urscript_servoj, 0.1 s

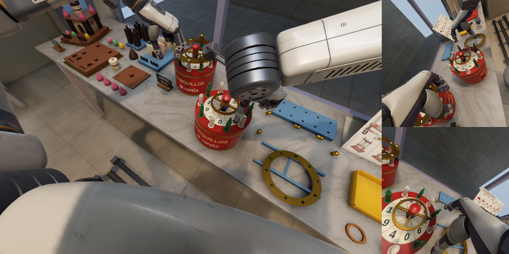R joints 124 18 -108 127 85 -97 137, 426 -70 228, 6 -4 -100, 82 -57 7, 96, tips 15 -10 123, 23 99 126, 6 103 125, -9 40 66, -21 39 60. L joints 112 55 -101 94 125 -67 -39, 540 208 274, 0 0 -100, -27 96 0, 33, tips 15 -23 125, 24 -71 126, 6 -70 125, -10 -40 66, -21 -39 60. Torso joints 633. Camera 119 20 551, 53 14 -84, 26 -97 0
servoj([2.1641, 0.3203, -1.8819, 2.2140, 1.4862, -1.6952, 2.3987]) # right
rq_move(0) # right
set_thumb([0.015, -0.010, 0.123]) # right
set_index([0.023, 0.099, 0.126]) # right
set_middle([0.006, 0.103, 0.125]) # right
set_ring([-0.009, 0.040, 0.066]) # right
set_little([-0.021, 0.039, 0.060]) # right
servoj([1.9604, 0.9634, -1.7630, 1.6467, 2.1875, -1.1669, -0.6782]) # left
rq_move(168) # left
set_thumb([0.015, -0.023, 0.125]) # left
set_index([0.024, -0.071, 0.126]) # left
set_middle([0.006, -0.070, 0.125]) # left
set_ring([-0.010, -0.040, 0.066]) # left
set_little([-0.021, -0.039, 0.060]) # left
set_torso([0.633])

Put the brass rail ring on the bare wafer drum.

servoj([2.1937, 0.5151, -1.8529, 2.3395, 1.3579, -1.5634, 2.0673]) # right
rq_move(54) # right
set_thumb([0.015, 0.003, 0.124]) # right
set_index([0.023, 0.092, 0.125]) # right
set_middle([0.006, 0.090, 0.125]) # right
set_little([-0.021, 0.039, 0.059]) # right
servoj([1.9938, 0.9437, -1.7737, 1.7993, 2.1149, -1.0651, -0.4626]) # left
rq_move(171) # left
set_index([0.024, -0.070, 0.126]) # left
set_little([-0.021, -0.039, 0.059]) # left
